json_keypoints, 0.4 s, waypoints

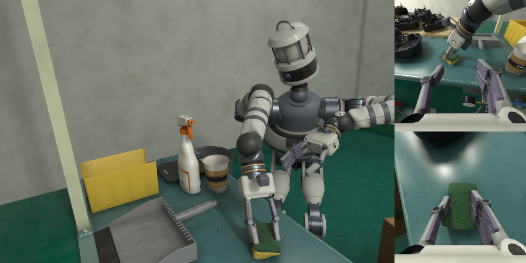R 694 -73 755, 52 23 -82, 42 -91 1, 43. L 496 1 853, 74 -56 -37, -60 -80 0, 70. Camera 1291 -8 1230, -89 -33 -31, -32 94 -8
{"right": {"points": [631.0, -100.7, 853.4, 680.3, -43.7, 754.8, 706.8, -101.3, 755.2]}, "left": {"points": [407.3, 67.5, 898.1, 469.1, -35.3, 853.0, 523.3, 36.3, 853.4]}}

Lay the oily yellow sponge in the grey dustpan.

{"right": {"points": [626.5, -116.3, 849.3, 674.7, -57.9, 751.3, 702.2, -113.2, 751.2]}, "left": {"points": [407.9, 67.9, 897.9, 469.6, -35.0, 852.9, 523.9, 36.7, 853.2]}}
